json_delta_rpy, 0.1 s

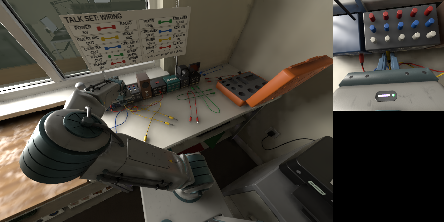R 568 223 49, 50 5 -87, 10 -99 0, 12. Base. Camera -2 126 547, 62 -21 -75, -32 -95 0

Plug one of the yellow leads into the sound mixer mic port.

{"arm": {"grip": 0.25}}
